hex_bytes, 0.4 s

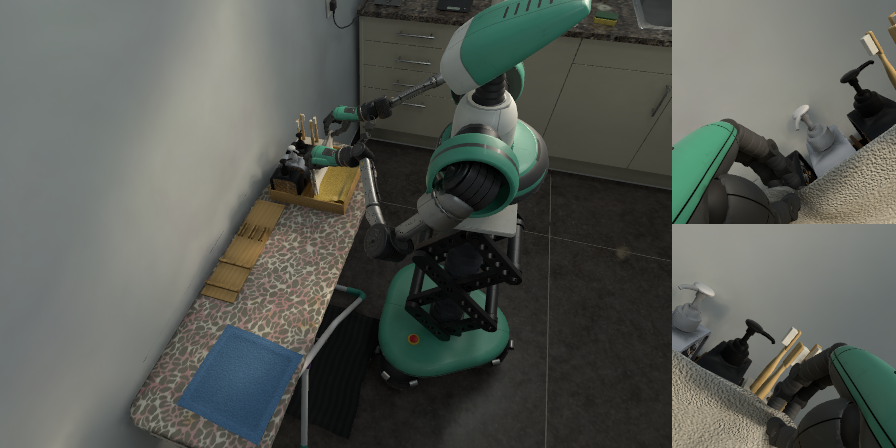R -63 1003 1292, -47 88 7, -85 -48 22, 3, tips 18 42 122, 24 61 126, 7 60 125, -10 43 56, -22 41 51. L -121 1002 1110, -43 88 21, 82 48 -31, 2, tips 16 -43 122, 23 -61 125, 7 -59 125, -10 -42 56, -22 -42 51. Base. Camera 1903, -4 76 65, 100 5 0

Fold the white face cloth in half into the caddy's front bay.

8098178137E77FE7FFFFF8008008008008008008008008008008008008008008008027F080B8577FE802FFF800800800800800800800800800800800800800800800800800800
